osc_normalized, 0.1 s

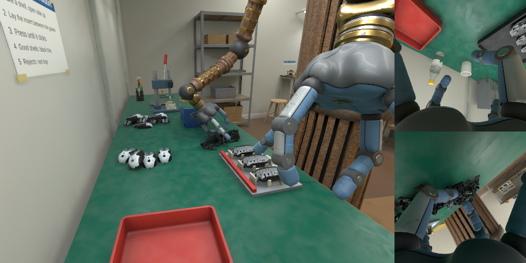R 272 -284 44, -67 8 -74, -74 9 67, 23, tips 0 -21 179, 146 0 157, 0 21 179, -146 0 158. L 440 472 248, 38 24 -89, -92 6 -38, 72, tips 0 46 179, 146 0 158, 0 -46 179, -146 0 158. Camera 651 644 401, -23 -91 -35, -97 25 -1

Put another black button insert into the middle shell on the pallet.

[-0.009, 0.000, -0.009, 0.000, 0.000, 0.000, 0.76, 0.000, 0.000, 0.000, 0.000, 0.000, 0.000, 0.000, 0.000, 0.000, 0.000, 0.000, 0.000, 0.000, 0.000, 0.000, 0.000, 0.000, 0.000, 0.26, 0.000, 0.000, 0.000, 0.000, 0.000, 0.000, 0.000, 0.000, 0.000, 0.000, 0.000, 0.000]
